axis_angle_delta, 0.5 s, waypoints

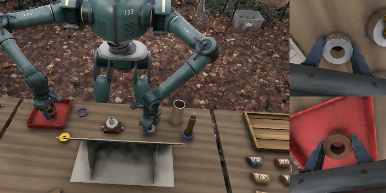R 408 -299 802, 0 1 -100, 100 -8 0, 51. L 453 185 775, -1 1 -100, -83 55 1, 50. Base. Camera 1048 154 1633, -69 0 -73, -4 100 4

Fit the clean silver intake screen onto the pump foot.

right position: 0.0 0.1 -2.4; rotation: 0.67 0.01 -0.74 0.2; gripper: 4.1
left position: 0.0 0.0 0.0; rotation: -0.81 -0.13 0.57 0.4; gripper: 4.0
base: 0.0 0.0 0.0
